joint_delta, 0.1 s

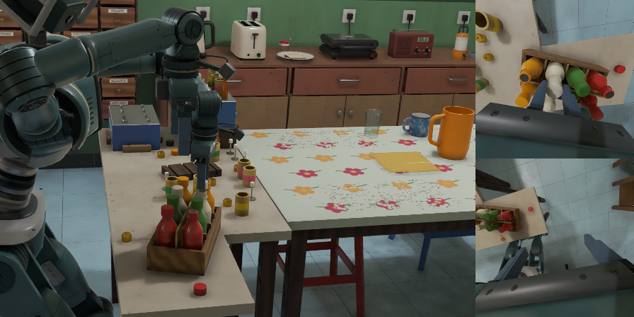R joints 10 118 15 114 -53 100 -151, 306 -371 428, 0 0 -100, 0 -100 0, 110. L joints 92 17 -99 99 -89 82 62, 415 11 177, -1 1 -100, -32 -95 0, 29. Torso joints 404. Base. Camera 157 -1558 838, 20 91 -35, 98 -20 5

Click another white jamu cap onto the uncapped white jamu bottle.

L490497493495489491499472 B500500500
